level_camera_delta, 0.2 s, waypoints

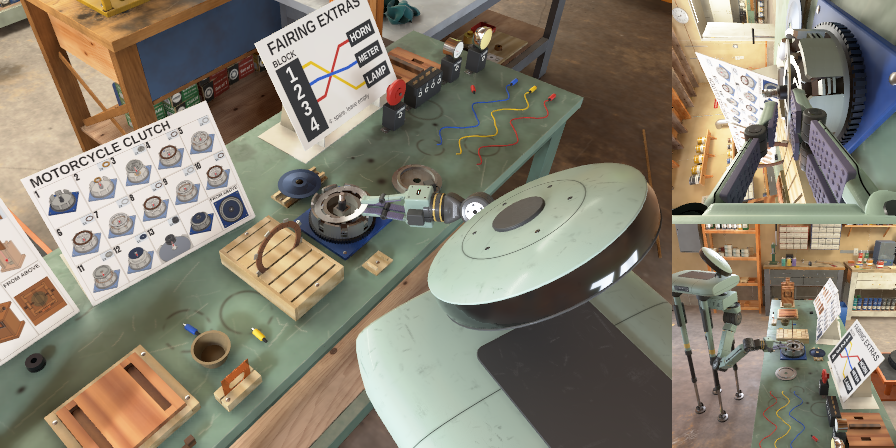R 68 934 968, -92 22 31, 21 97 -7, 12. Base. Camera 1837, -1 72 70, 100 1 0

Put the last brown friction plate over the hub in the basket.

R500500501500500500499 B500500500
